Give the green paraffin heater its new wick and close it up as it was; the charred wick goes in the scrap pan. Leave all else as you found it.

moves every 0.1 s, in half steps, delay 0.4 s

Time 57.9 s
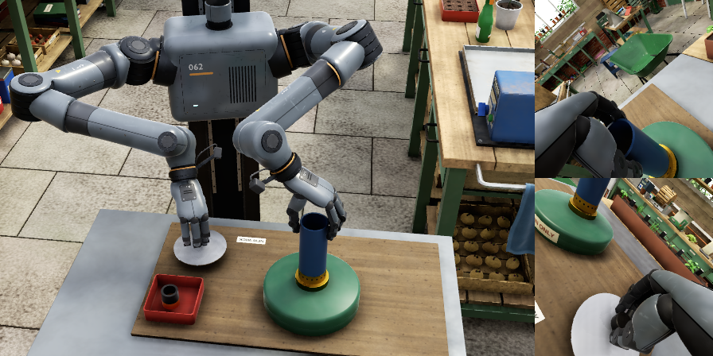C538 R457767538500600500525500403022t516527625i525565625m506565625r486560621e364697576 L521729503500600499403500524051t517487624i527419625m506419625r485424621e545670583

Ri499487496 L500500504500616504500e564516556
L501498503498606503500
L501498503499594502500
L499498502501588503500t503469493
L500496500501586503500
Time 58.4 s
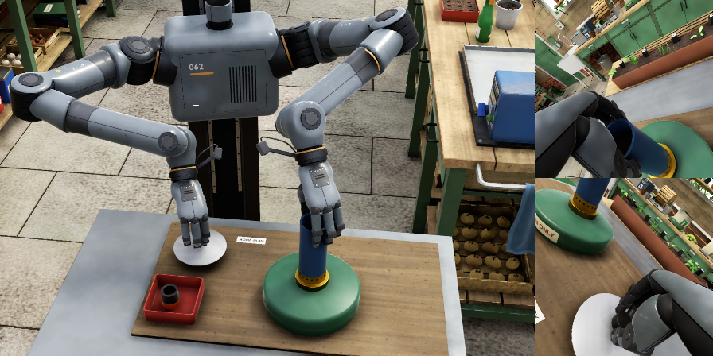C538 R457768538500600500525500403019t516528623i525564625m506564625r486558621e364697576 L521730503501600500464500593051t516486624i527419625m506420625r485428621e567669598

L500496500501584503500e508560476
L498494499500590500500t504470493i498520496m500514497e499590457
L501494498500602500500e475588442
L500494500499600502500t504471494i499519497m500513497
L500494500499580502500
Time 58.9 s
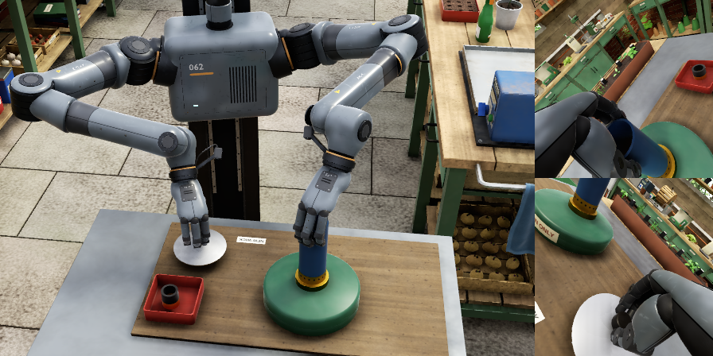C538 R457768538500600500525500403019t516528623i525564625m506564625r487557621e364697576 L521730503500600500556500583051t516487624i527420625m506420625r485428621e575675603

L499494502500558500500m500512497
L499494502500538500500
L499494502500520500500
L498494503498510499500t498470493
hold
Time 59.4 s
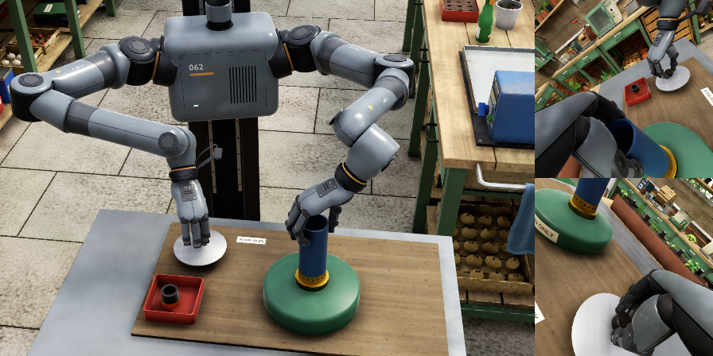C538 R457768538500600500525500403019t516528623i525564625m506564625r487557621e364697576 L521730503499600501599500517051t519487624i527420625m506421625r485428621e568693589

L500494504500502500500
Lt496469493
hold
hold
Lt495470493
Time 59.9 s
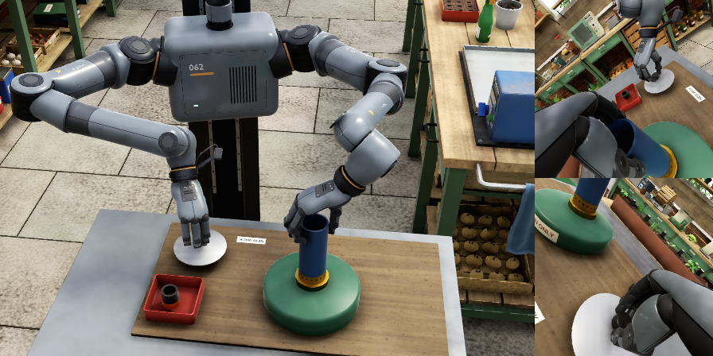C538 R457768538500600500525500403019t516528623i525564625m506564625r487557621e364697576 L521730503500600500600500504050t521487624i527420625m506421625r485428621e563694586

R500498504
hold
R499498502
Rt504518494
R499494502 Lt497476496i499515498m500510498
R504472500 Lt498491499i500506499m500504499
R509446496 L499494502t500501500i500499500m500499500
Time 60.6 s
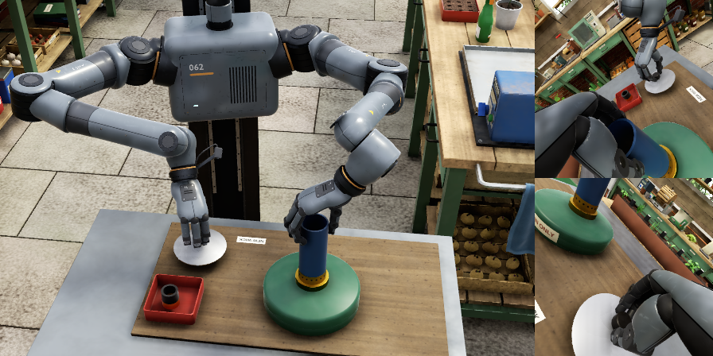C538 R457768538500600500525500403019t516528623i525564625m506564625r487557621e364697576 L521730503500600501600500505050t520487624i527420625m506421625r485428621e563694586

R526422488500498500500 Lt500501500r500498500
R542408482 L501494503t500501500i500498500m500498500r500497500
R556408474500498500500 Lt501501500i500498500m500498500r500496500
R562412468500496500500 L502498501t500504500i500495500m500495500r499494500
R567414464t502518495 L500480500t499510500i501490500m500490500r499486500
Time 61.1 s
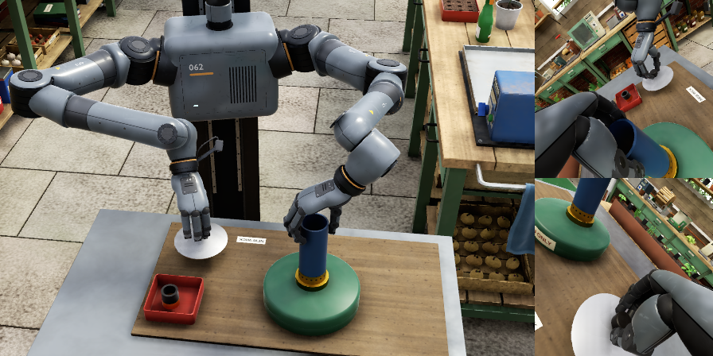C538 R458760537500600500525500403019t517528623i525564625m506564625r487557621e364695576 L521730503500600500600500504054t519489624i527419625m506419625r485428621e563694586

R569418465500498500500 L501458498t498513500i501486500m500486500r498483501
R572420465498496499500 L508444498500496500500t498513499i501488500m500486499r498481500e492468502
R573424463 L522444499500490500500i501492499r499487499e500468507
R575426462500496500500 L552450497500476500500t499504500i500497500
R578430462 L581462494500462500500m500499500
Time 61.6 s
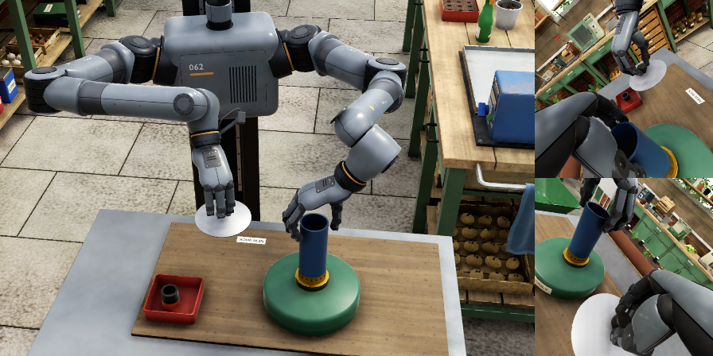C538 R474736529500600500527500404019t517528623i525564625m506564625r487557621e376688568 L521726503500600500600500504069t519496624i527411625m506411625r484417622e562693585

R580432458498496499500 L601474493500454500500r500499500
R583436458 L606484493500452500500t500499500
R584440456498496499500 L606488493501450498500e533488537
R582448455498496499500 L606490493501450498500
R578468459 L606490493498450499500
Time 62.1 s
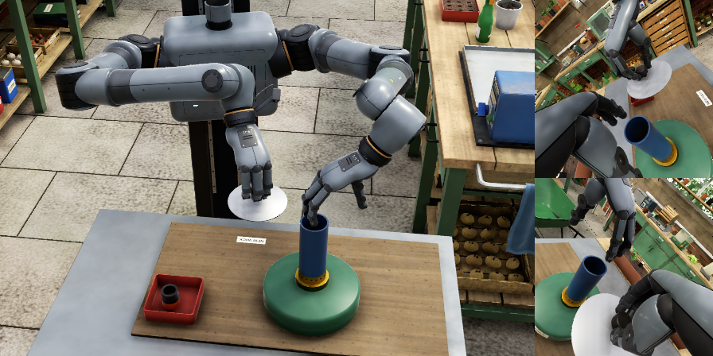C538 R494717519500600501531501405019t517528623i525564625m506564625r487557621e398682561 L534714502499600500597500525091t517507624i528400625m506400624r483400621e565686588

R568492463498498499500 L607494491498450499500
R545516474 L605496490500452500500
R518530486 L600498492500454500500
R501524494 L580500493499460497500e507492511
L559498497499470497500
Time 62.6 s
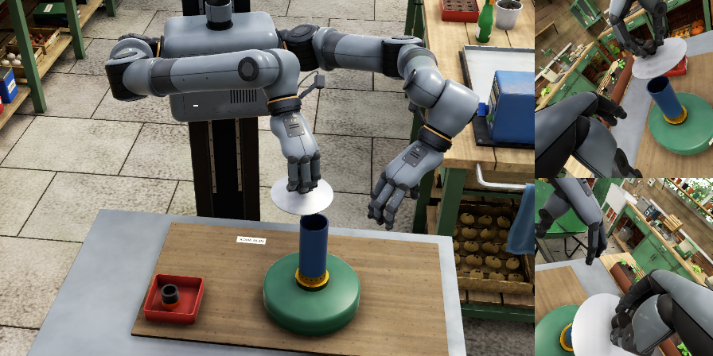C538 R516704507500600501534501406019t517528623i525564625m506564625r487557621e425677562 L563711500499600500575500566090t517506624i528400625m506400624r483400621e573685598

R497500501 L533496500499484497500
hold
L500500500500500500500
L498500499
hold
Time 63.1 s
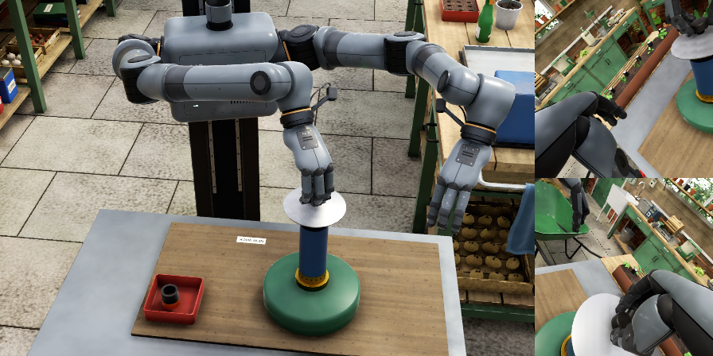C538 R521709505500600500534500406019t517528623i525564625m506564625r487557621e432679563 L585711498499600500547500588090t517506624i528400625m506400624r483400621e576684601

hold
R500500500497498498500
R500504500
R498508499497500498500
R500508500
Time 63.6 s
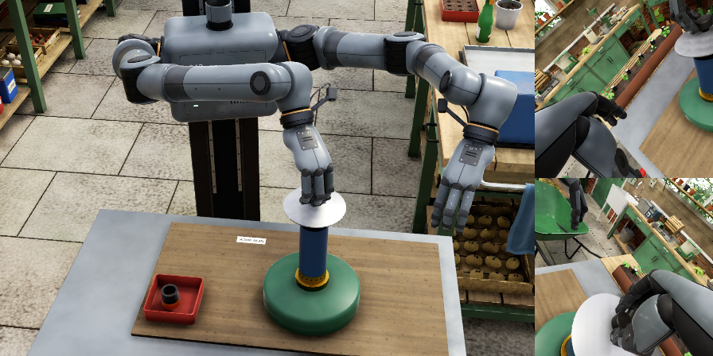C538 R521709505500600500534500406019t517528623i525564625m506564625r487557621e432679563 L586711498500600500547500588090t517506624i528400625m506400624r483400621e576684600

R500508500
R500508500
R500510500
R499510502
R499510502
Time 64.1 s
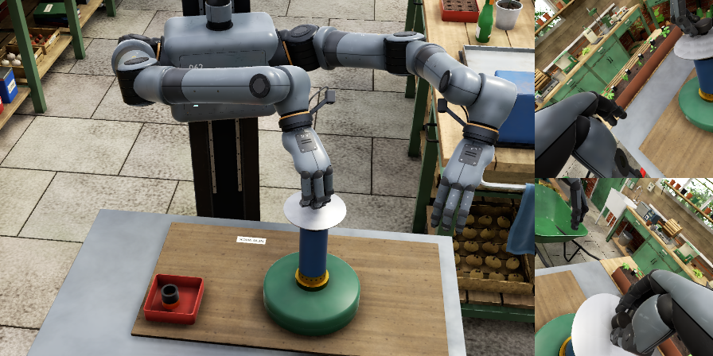C538 R521711504502600498535497406019t517528623i525564625m506564625r487557621e430680562 L586711498500600500547500588090t517506624i528400625m506400624r483400621e576684600

R500508500
R500506500
Rt502517495m500493497
hold
hold
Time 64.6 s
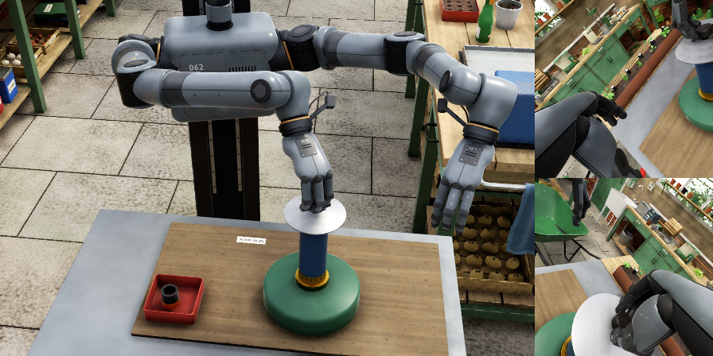C538 R521714504501600498535497406019t517528623i525564625m506564625r487557621e429681562 L586711498500600500547500588090t517506624i528400625m506400624r483400621e576684600

R498500499t501510498i500493498m500496499
Rt500501500i500499500m500499500
Rt500499500i500501500m500501500r500501500
R500500500t500499500i500502500m500502500r500502500
Rt500499500i500502500m500503500r500503500
R500496500t500498500i500503500m500503500r500504500
R499478502t501492500i501508500m500508500r499512500
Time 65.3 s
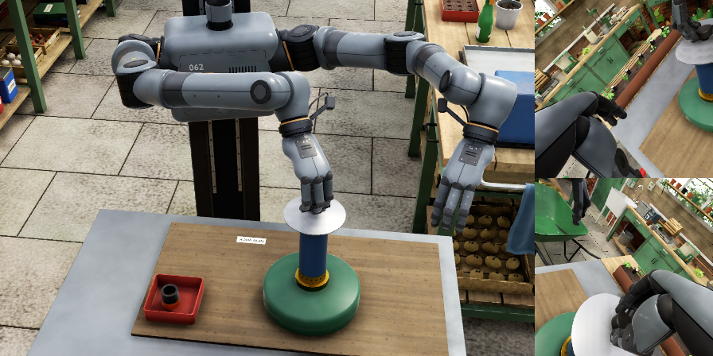C538 R521714504502600498535497406021t516527624i525564625m506564625r487557621e429681562 L586711498500600500547500588090t517506624i528400625m506400624r483400621e576684600

R495456504t501488500i501513500m500513500r498518500
R477448514t501484500i502516500m500515500r498522500
R454450525t500483500i502517500m500517500r499516501
R430462536502500501500t500489500r499513500
R417476542
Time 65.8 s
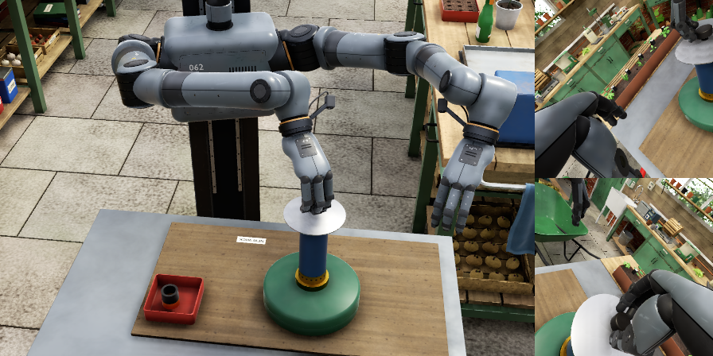C538 R521712504502600498535497406029t516523624i525569625m506568625r486563621e429680562 L586711498500600500547500588090t517506624i528400625m506400624r483400621e576684600

R412486546
R411492548503500502500r500502500
R411496548
R418500545
R433502536
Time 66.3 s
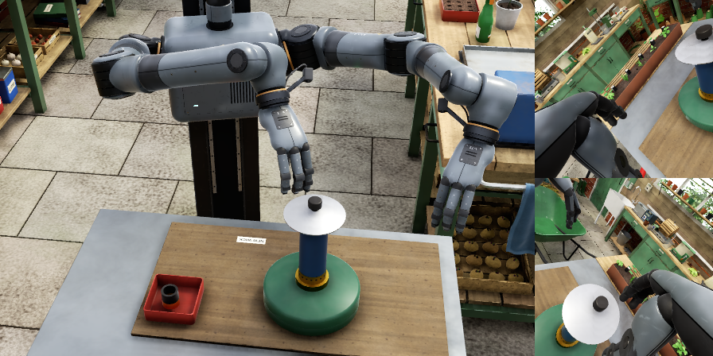C538 R507701511501600498535497406069t517504624i527590625m506589625r484588621e415675562 L586711498500600500547500588090t517506624i528400625m506400624r483400621e576684600

R451502526
R474502515503500502500
hold
hold
R500500500
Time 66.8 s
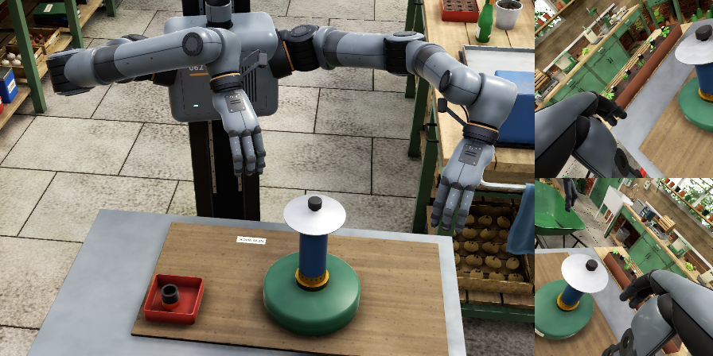C538 R486700523501600498535498406070t517503624i528590625m506590625r484590621e392675565 L586711498500600500547500588090t517506624i528400625m506400624r483400621e576684600

hold
hold
hold
hold
hold
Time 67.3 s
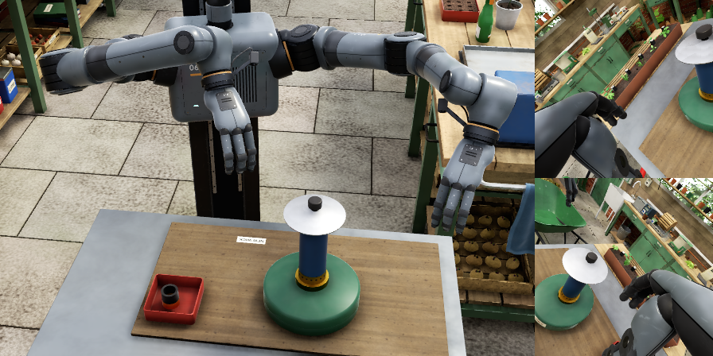C538 R482700525500600500535500406070t517503624i528590625m506590625r484590621e389675566 L586711498500600500547500588090t517506624i528400625m506400624r483400621e576684600

hold
hold
hold
hold
hold
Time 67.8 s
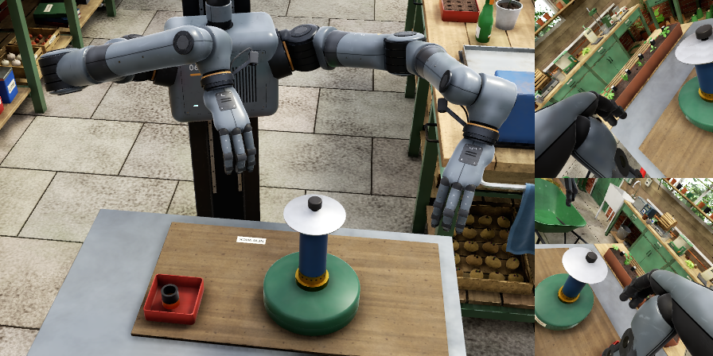C538 R482700525500600500535500406070t517503624i528590625m506590625r484590621e389676566 L586711498500600500547500588090t517506624i528400625m506400624r483400621e576684600

hold
hold
hold
hold
hold
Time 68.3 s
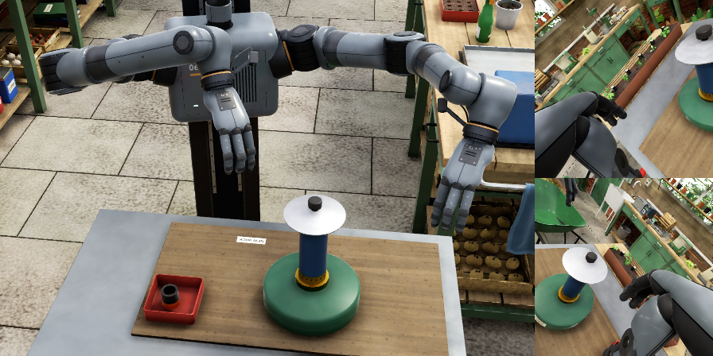C538 R482700525500600500535500406070t517503624i528590625m506590625r484590621e389675566 L586711498500600500547500588090t517506624i528400625m506400624r483400621e576684600

done
